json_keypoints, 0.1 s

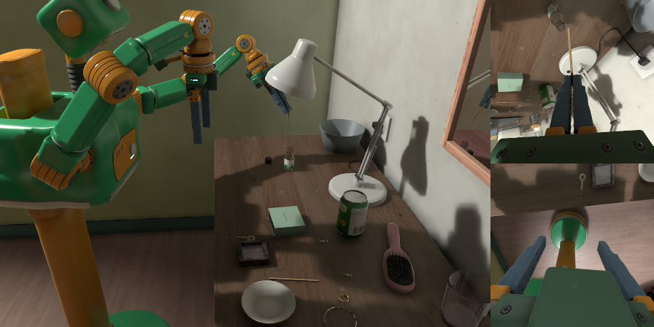R 330 -7 284, 0 0 -100, 0 -100 0, 80. L 512 328 217, 57 -22 -79, 65 71 27, 3. Camera 528 -796 640, -11 87 -48, 99 12 0
{"right": {"points": [329.8, -7.0, 404.4, 329.6, 42.9, 284.3, 329.6, -57.1, 284.5]}, "left": {"points": [444.1, 354.8, 311.5, 519.9, 336.1, 219.6, 505.1, 320.0, 213.5]}}

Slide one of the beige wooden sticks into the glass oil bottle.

{"right": {"points": [329.8, -7.2, 404.3, 329.7, 42.7, 284.2, 329.7, -57.3, 284.3]}, "left": {"points": [442.3, 359.9, 302.9, 523.1, 337.0, 216.5, 511.4, 320.8, 212.3]}}
